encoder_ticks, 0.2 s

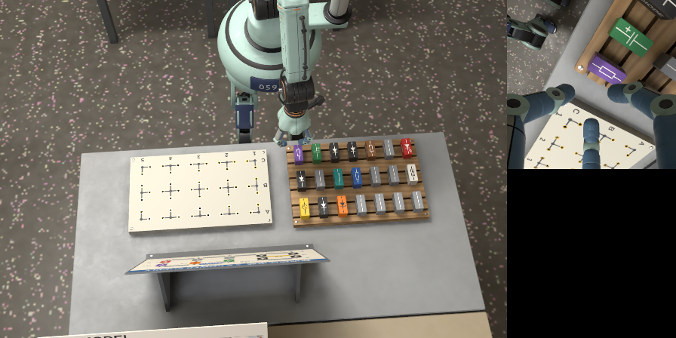R joints -6 12 136 -3 24 6, 308 32 899, -1 -1 -100, 100 4 -1, 39, tips 0 -28 146, 24 14 146, -24 14 146. Torso joints 270. Base. Camera 1230 -128 2478, -46 2 -89, 7 100 -1
1982,2189,3595,2018,2322,2117,39,0,-28,146,24,14,146,-24,14,146,270,0,0,2048

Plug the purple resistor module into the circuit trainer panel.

1969,2214,3602,2023,2291,2146,39,0,-28,146,24,14,146,-24,14,146,270,0,0,2048
